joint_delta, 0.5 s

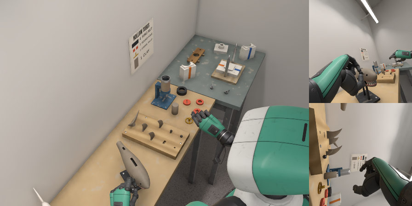R joints 31 69 -66 126 -63 -57 65, 506 -219 134, 90 -36 -24, 43 69 59, 31, tips 15 15 124, 15 78 125, 6 43 74, -10 40 66, -21 39 59. L joints -27 18 20 125 121 -48 -68, 380 191 128, 48 -76 -44, -55 13 -83, 0, tips 17 -35 106, 18 -58 107, 7 -44 66, -10 -42 59, -21 -40 54. Torso joints 276. Base. Camera -103 437 1056, 59 -41 -69, -57 -82 -1

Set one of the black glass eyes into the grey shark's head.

R500500500500500500500501t500500500i500500500m500500500r500500499l501500499 L500522486505478509522499t500497499i500503499m500500500r501500500l500500500 B500500500
